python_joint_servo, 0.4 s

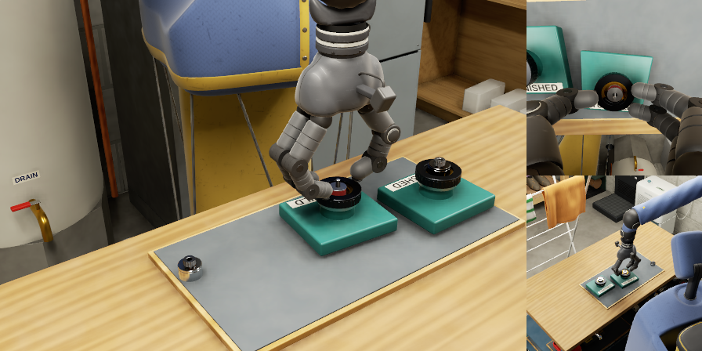R joints 122 23 -119 120 -62 17 -101, 633 -39 74, 0 1 -100, 26 -96 0, 41, tips 0 -33 159, 15 31 160, -15 31 160. Torso joints 579. Camera 1311 -288 494, -85 19 -49, 23 97 -3
arm.servo_j([2.123, 0.400, -2.074, 2.098, -1.085, 0.298, -1.763])
arm.gripper.move(0.041)
arm.move_thumb(0.000, -0.033, 0.159)
arm.move_index(0.015, 0.031, 0.160)
arm.move_middle(-0.015, 0.031, 0.160)
torso.move(0.579)

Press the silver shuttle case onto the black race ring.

arm.servo_j([2.158, 0.447, -2.074, 2.126, -1.103, 0.289, -1.764])
arm.gripper.move(0.036)
arm.move_thumb(0.000, -0.029, 0.158)
arm.move_index(0.015, 0.029, 0.160)
arm.move_middle(-0.015, 0.029, 0.160)
